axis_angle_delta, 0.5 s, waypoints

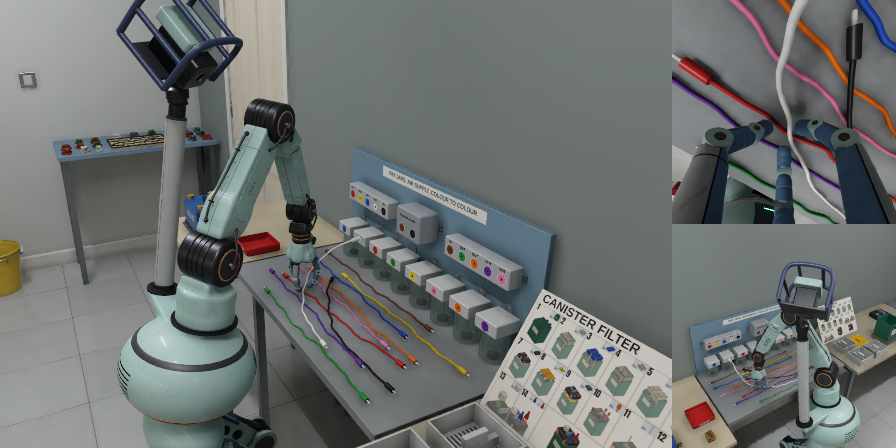R 307 206 26, -1 0 -100, 19 -98 0, 29, tips 0 -23 146, 19 11 147, -20 12 147. Base. Camera -397 -1257 871, 46 81 -37, 87 -49 0

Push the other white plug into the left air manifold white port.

position: 0.0 0.0 -0.9; rotation: 0.00 0.01 -1.00 5.5; gripper: 3.0; thumb: 0.0 0.0 0.0; index: 0.1 0.1 0.0; middle: 0.0 0.0 0.0
base: 0.0 0.0 0.0
